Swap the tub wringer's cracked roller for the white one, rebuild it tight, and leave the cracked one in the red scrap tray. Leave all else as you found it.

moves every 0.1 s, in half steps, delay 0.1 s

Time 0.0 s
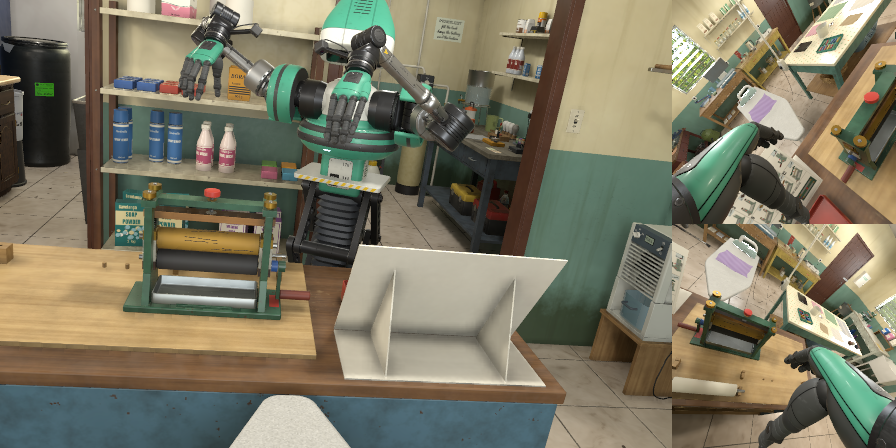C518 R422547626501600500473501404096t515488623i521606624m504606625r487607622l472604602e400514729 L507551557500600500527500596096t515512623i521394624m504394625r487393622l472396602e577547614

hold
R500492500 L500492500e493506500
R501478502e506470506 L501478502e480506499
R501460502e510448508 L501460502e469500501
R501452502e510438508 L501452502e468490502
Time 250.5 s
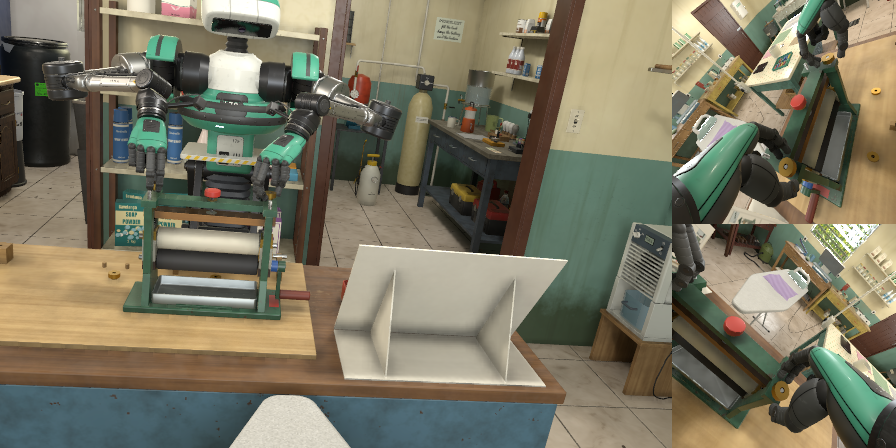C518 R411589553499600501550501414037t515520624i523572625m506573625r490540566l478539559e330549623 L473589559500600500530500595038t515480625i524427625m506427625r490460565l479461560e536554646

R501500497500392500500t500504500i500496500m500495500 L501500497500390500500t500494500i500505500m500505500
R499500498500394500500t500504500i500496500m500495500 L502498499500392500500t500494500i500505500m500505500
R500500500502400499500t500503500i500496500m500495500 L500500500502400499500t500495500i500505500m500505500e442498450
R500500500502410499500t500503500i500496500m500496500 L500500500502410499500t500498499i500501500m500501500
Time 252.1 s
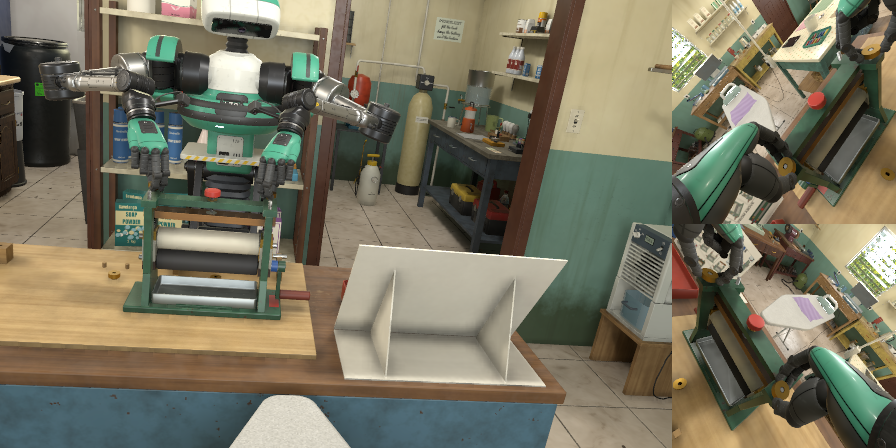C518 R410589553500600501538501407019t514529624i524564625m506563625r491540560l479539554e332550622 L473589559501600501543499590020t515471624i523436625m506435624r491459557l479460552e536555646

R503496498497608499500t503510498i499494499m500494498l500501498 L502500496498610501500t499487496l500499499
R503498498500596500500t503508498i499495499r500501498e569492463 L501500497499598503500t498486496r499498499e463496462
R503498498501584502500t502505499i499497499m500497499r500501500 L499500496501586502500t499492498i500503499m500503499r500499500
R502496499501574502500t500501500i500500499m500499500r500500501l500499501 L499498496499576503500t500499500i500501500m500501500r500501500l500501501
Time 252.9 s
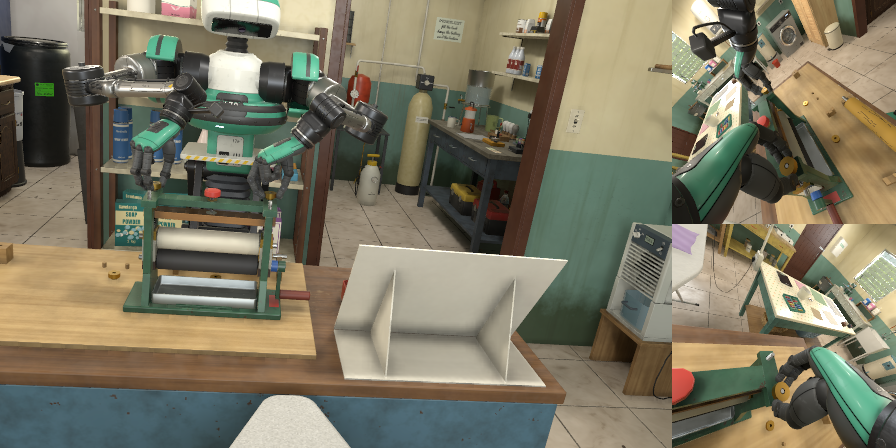C518 R411589552500600500458500409025t514526624i524566625m506566625r490540559l478539553e345549614 L474589559500600500595500531025t516474624i524433625m506433624r490459557l478460552e528555639

R498500504501390502500t501494500i500507500m500507500r500500502l501500502 L498498504500392500500t499506500i500494500m500494500r500500503l501500502
R497500502500388500500t501493500l501500503e428496539 L497498502501388502500m500495501r500501504
R497500499500390500500t501496501r500501504l500499503 L496498501499390503500r500499505l501501505e518504519
R496500498500390500500t500499500r500500504l500500502 L499500498498390501500r500500505l500501503
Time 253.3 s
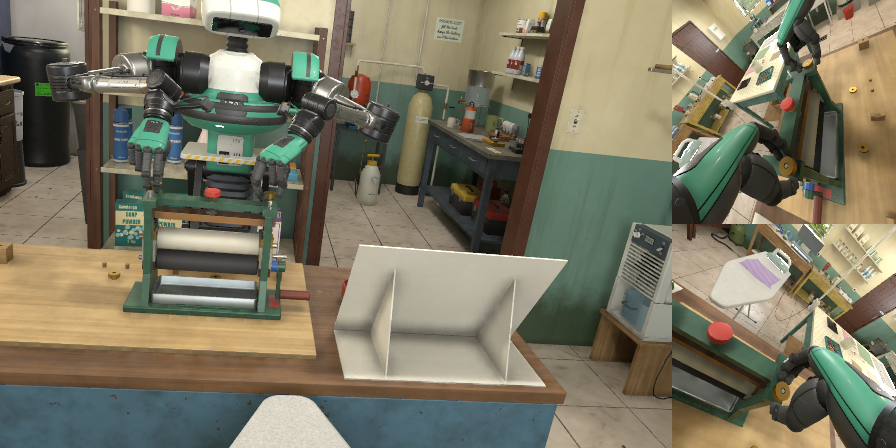C518 R411589553500600500522500402037t515520624i524572625m506572626r490540561l479539555e332548621 L474589559500600500557499582036t515479624i524428625m506428625r490460560l479460554e536554646

R499498498500390500500t500504500i500497500m500496500r500500505l500500504 L499498498500390500500t500495500i500502500m500502500r500500505l500501505
R499500498502392499500t500506500i500495500m500495500 L501500497500390500500i500504500m500505500
R499500498502392499500m500494500 L499500498500392500500t500494500r500500502
R500500500502398499500t500504500i500495500m500495500 L500498500502400499500t500495500i500504500m500505500
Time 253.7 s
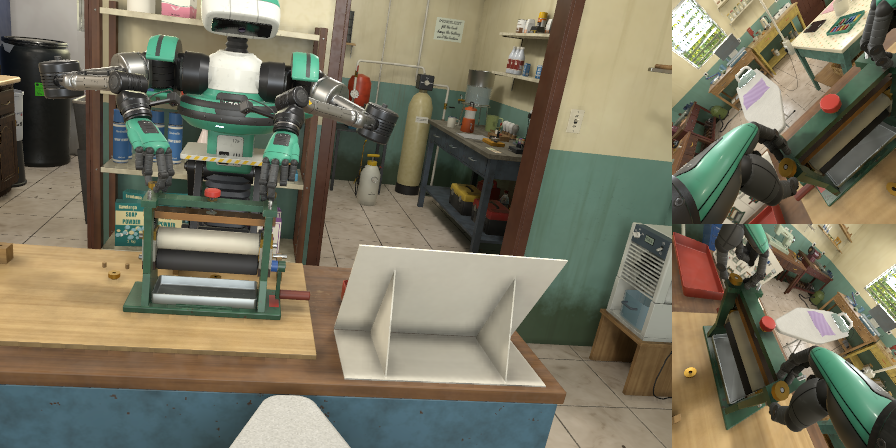C518 R410589552499600500587501451029t515524624i524569625m506568626r490540566l479539559e332550622 L473589559499600499477500597028t515474624i524431625m506432625r490460566l479461560e530555641

R502500499501408497500t500504500i500496500 L500498500502410499500i500504500m500504500
R502500499502422499500t500504500 L500500500502420499500t500501500i500504500
R500502500500432500500t500504499i499498500m500497499 L500502500502430499500t501495499i499500500m500501499
R501500502500474500500t501511497i499495498m500494497r500500497l500501498 L500502500503472498500t502487497i499502499m500503498r500500498l500500498
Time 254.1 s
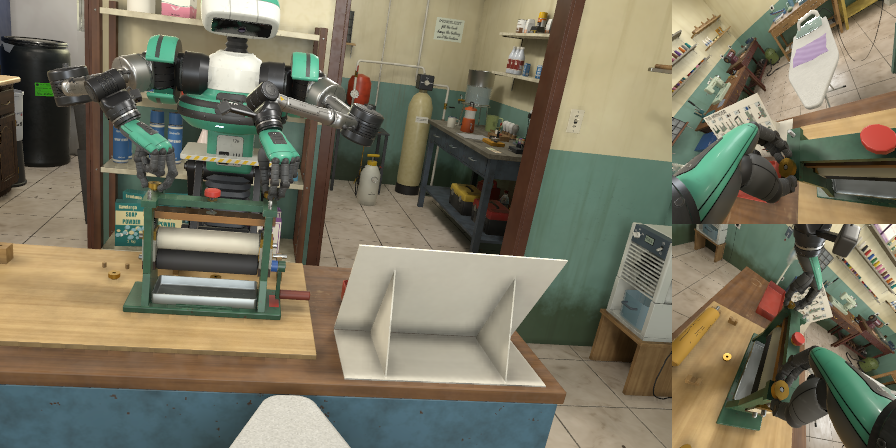C518 R411589552500600500600500500023t515527624i524565625m506565626r490540566l479539559e342552616 L473588559499600499433500574024t514474625i524435625m506435625r490460566l479461560e519556633

R500500500500524500500t501517495i498491497m500491496l501500497 L500500500503524498500t502481494i499505498m500507497r500500497l501500497
R500498500498572501500t501515495m500493497r500500497l501500497e442494529 L501500502502570499500t502481494i500506498m500508497r500500497e557492534
R501498502498598501500t501516495m499492498r500500497l501501498 L504498502500598500500t502481494i500505499m500508497r500500497l501499497
R501498502499608498500m499492497r500500497l500500498 L504498502500610500500t501482494m500509497r500500497
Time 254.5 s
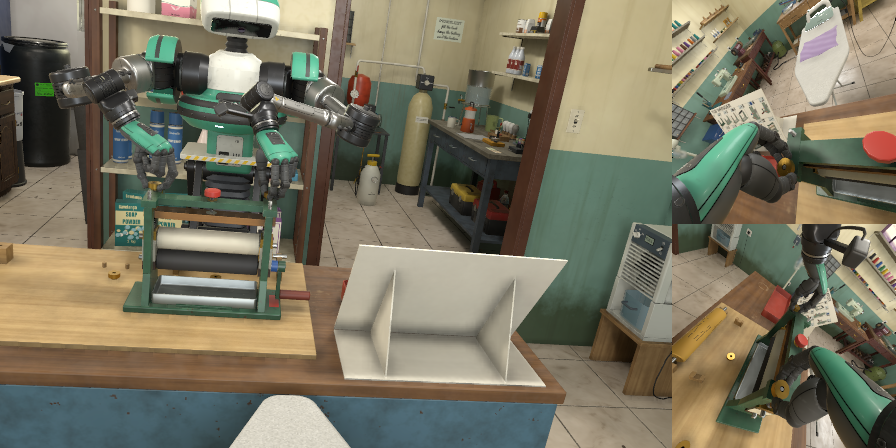C518 R410589552499600500598501479019t515530624i523564625m507563624r490540563l479539556e335551620 L473589559500600500449500586019t516470624i523437624m506436624r490460563l479461557e526555637

R503498501498610497500r500500497l500500498 L504498499500612500500t500482494i499505499r500500497l500500498
R503498501499610498500t503514496m500493497r500500497l500500498e483498511 L503498498500612500500t499482494r500500497l500500498
R503496501499612498500 L503500498500612500500t498483495m500508497l500500498
R502496499499614498500t503512497i500493498m500494498r500501498l500501498 L503498498499614503500t498485496i499504499m500507498r500499497l500499498
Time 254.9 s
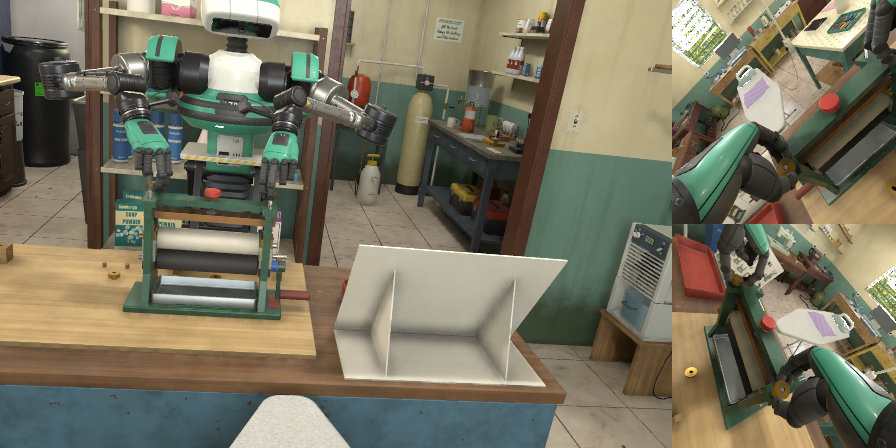C518 R410589553500600501549501413019t514529624i523564625m506563625r491540559l479540553e330550623 L473589559501600501532499595018t517470624i523437624m506436624r490460559l479460553e535556645

R503496498497614499500 L503498498499614503500t497486496i500503499m500506498l500499498
R503496498497610499500t502511497i499494498m500495498r499501498l500501498 L502498496499610503500t497488496i500502499m500505498
R503496498497600499500t502511497i499495499e571494462 L501498494498600501500t497489497r499499499l500499499
R503496498498586501500t501507498i499497499m500497499e567486467 L501498494499588503500t498494498i500501500m500503499r500499500
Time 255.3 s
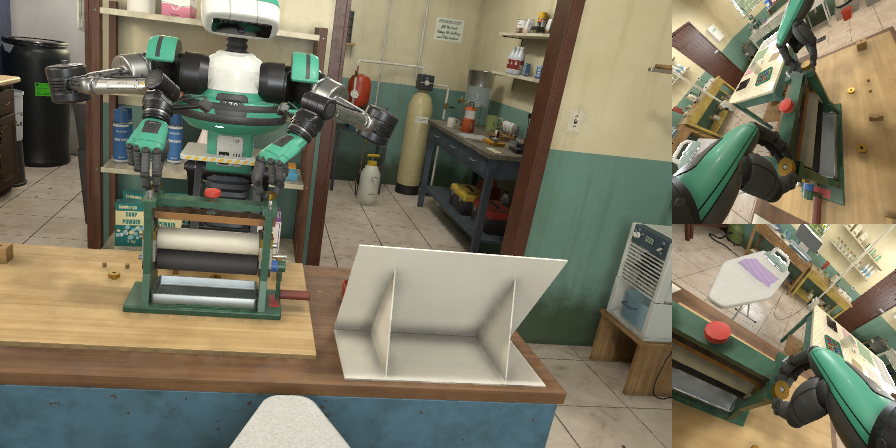C518 R410590553501600500485501401019t514529624i524564625m506563625r490541557l478541552e341550617 L473589560501600501583499556019t517471624i524437624m506436625r490459557l478459552e531557642

R503496498500576500500t501501500i500499500m500499500r501500501l500500501 L501498494499576503500t500499500m500501500r500500501l500500501
R503496498500552500500t501499500i500501500m500501500 L499498496499552503500t500501500i500499500m500499500l500501501
R502496499501502502500t501499500i500502500 L499498496500504500500t499501500m500498500r500501500
R502496499499450503500t501499500i500502500m500502500 L501498497500452500500t498501500i500498500m500497500
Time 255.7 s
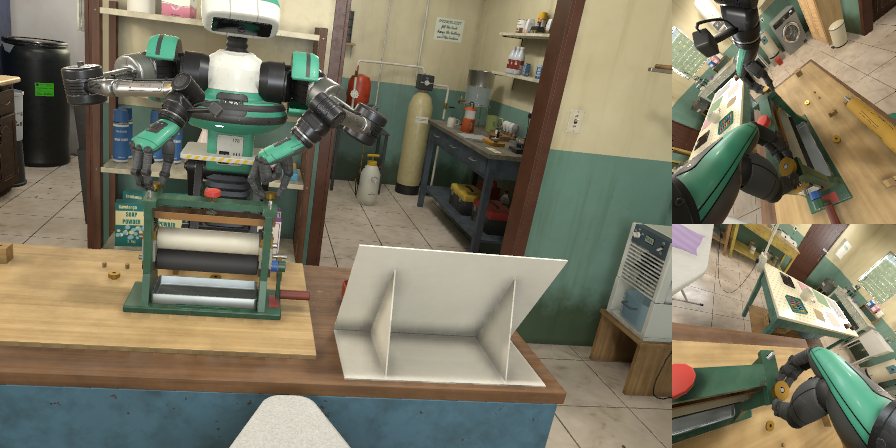C518 R411589552500600500447501415023t513526624i524565625m506565625r491541558l478541552e348549613 L473589559500600500598500519023t519473625i524436624m507435625r490459558l478459552e525556637

R500498500499412503500t501498500i500503500m500502500e428494529 L500500500500412500500t498501500i500497500m500497500e557502548
R498500501500392500500t501494500i500506500m500508500r500499502l501499502 L498500504500392500500t498506499i499493500m500494500r500500502l501500502
R497498502500384500500r499499504l500499504 L498498504498386501500t498506500i499491501r500502503l500500502
R497500502500384500500t501497500i500504500 L497496502499386503500i500495501r500501505l501501505e515510519
